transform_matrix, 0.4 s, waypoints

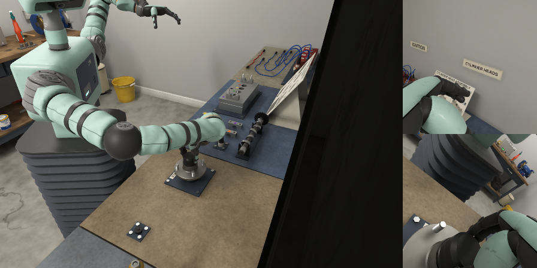R 450 -187 104, 1 2 -100, -68 74 0, 43, tips 14 11 104, 19 67 105, 4 66 105. L 376 157 500, 44 -73 -52, -89 -45 -11, 81, tips 13 10 103, 18 -89 104, 3 -89 105. Base. Camera 458 -918 727, 4 82 -58, 100 -5 0
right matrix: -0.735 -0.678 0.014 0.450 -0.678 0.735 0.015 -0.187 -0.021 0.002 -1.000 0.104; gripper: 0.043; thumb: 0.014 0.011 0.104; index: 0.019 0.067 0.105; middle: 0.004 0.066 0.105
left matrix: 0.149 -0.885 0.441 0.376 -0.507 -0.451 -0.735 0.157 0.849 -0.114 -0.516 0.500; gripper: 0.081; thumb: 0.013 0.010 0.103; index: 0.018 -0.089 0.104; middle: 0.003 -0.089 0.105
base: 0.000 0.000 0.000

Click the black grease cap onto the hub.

right matrix: -0.735 -0.678 0.013 0.449 -0.678 0.735 0.013 -0.187 -0.018 0.001 -1.000 0.088; gripper: 0.028; thumb: 0.020 0.066 0.074; index: 0.016 0.028 0.089; middle: 0.004 0.042 0.097
left matrix: 0.150 -0.885 0.440 0.376 -0.507 -0.451 -0.734 0.157 0.849 -0.113 -0.517 0.499
